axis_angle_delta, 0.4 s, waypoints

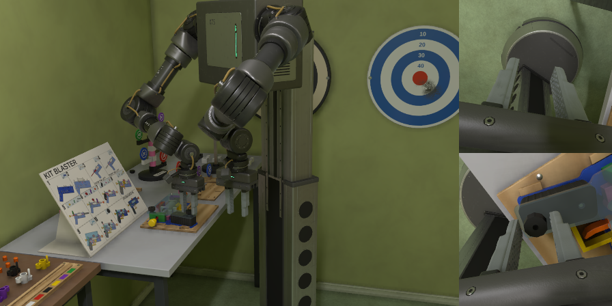R 227 -105 69, 0 0 -100, 43 -90 0, 33. L 250 250 181, 0 0 -100, 42 -91 0, 37. Base. Camera 992 1447 716, -50 -83 -25, -85 52 -3

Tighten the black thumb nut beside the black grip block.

right position: 0.0 0.0 0.1; rotation: 0.00 0.00 1.00 17.6
left position: -0.1 -0.1 0.0; rotation: -0.79 -0.61 0.03 0.8
base: 0.0 0.0 0.0
